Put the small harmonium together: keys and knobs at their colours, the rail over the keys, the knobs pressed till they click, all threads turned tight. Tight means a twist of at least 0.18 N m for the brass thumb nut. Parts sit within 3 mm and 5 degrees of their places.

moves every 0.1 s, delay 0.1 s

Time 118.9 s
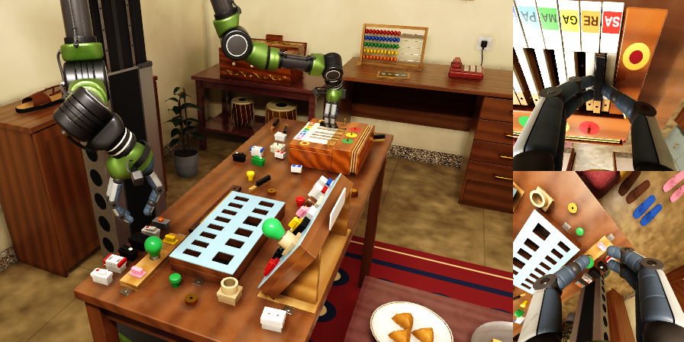C527 R438620449500600500412500452024t500479645i512520647m488520647e396573523 L573650653498600496543504590007t500511645i512487646m488488646e483570631

Lt500494498i500506498m500507498
Lt500498499i500502499m500502499
Lt500501500i500499500m500499500
Lt500502500i500498500m500498500
Lt500502500i500498500m500498500
hold
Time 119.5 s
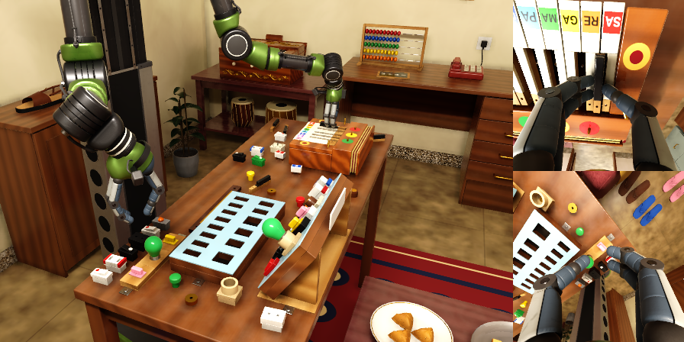C527 R438620449500600500412500452024t500479645i512520647m488520647e396573523 L573650653498600496543504590010t500513645i512486646m488486647e483570631

hold
Li500501500
L499498500
L497489498500502500500
L493481494500505500500t500501500
L483479481500513499500t500502500i500499500m500499500
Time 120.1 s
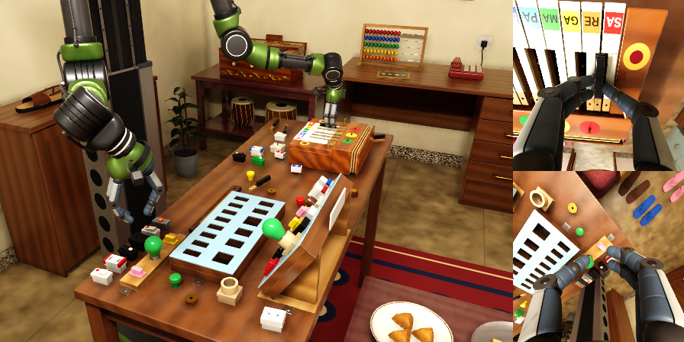C527 R438620449500600500412500452024t500479645i512520647m488520647e396573523 L572649653498600496544505590012t500514645i512486646m488486647e483570631

L471483467500522499500
L461491456500529498500
L456495451500533498500
L455499449500534498500
L455501449500535499500
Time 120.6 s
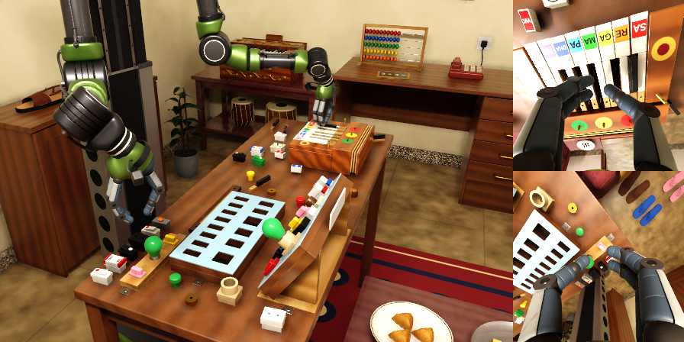C527 R438620449500600500412500452024t500479645i512520647m488520647e396573523 L560643639498600497570503571014t500516645i512485646m488485647e463574628

L455502449499535499500
L455502449499535499500
L455502449499535499500
L455502449499535499500
L455502449499535499500
